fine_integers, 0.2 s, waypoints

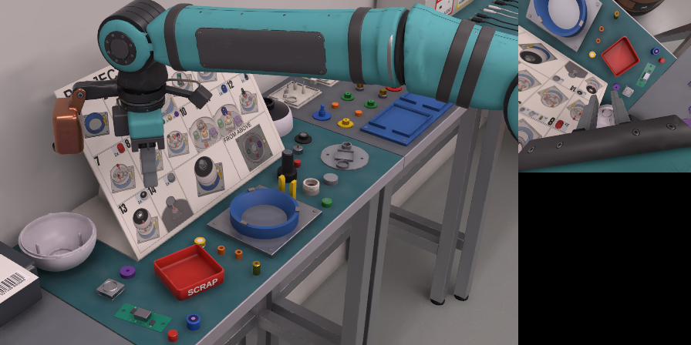R 714 245 167, 0 0 -100, -82 58 0, 24. Camera -72 837 803, 57 -61 -55, -73 -69 1
71351,24465,16741,14393,-27888,43,2358

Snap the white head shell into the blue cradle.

73716,30031,13676,18623,-25350,17,2358
